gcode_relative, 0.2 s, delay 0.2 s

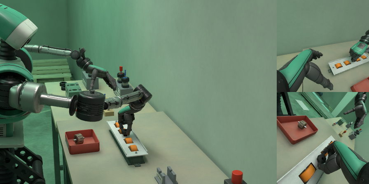R 502 -25 72, -1 -1 -100, -35 94 -1, 16, tips 15 26 124, 15 69 125, 6 45 62, -10 43 56, -22 42 51. L 457 255 192, 0 -64 -77, -100 2 -2, 96, tips 15 12 123, 21 -105 124, 4 -106 126, -13 -107 122, -27 -101 104. Base. Camera 89 -1733 796, 25 92 -30, 96 -26 1

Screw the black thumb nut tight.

T1 G91 G1 X0.0 Y0.0 Z0.0 A0.0 B-0.2 C-17.1 S0.4
